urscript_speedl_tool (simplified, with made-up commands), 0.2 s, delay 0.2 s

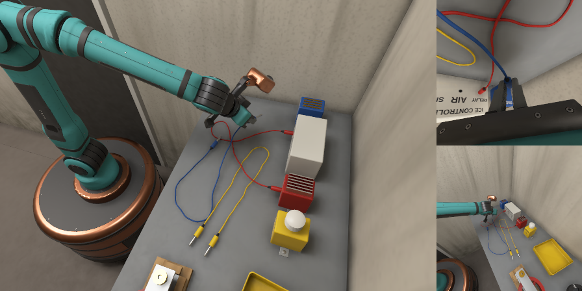R 75 620 587, 53 78 34, -53 -1 85, 12. Camera 702, -4 79 61, 100 5 0

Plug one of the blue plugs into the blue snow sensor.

speedl(in_tool([-0.085, 0.060, 0.082, 0.48, 0.01, 0.56]), a=5)
rq_move(255)
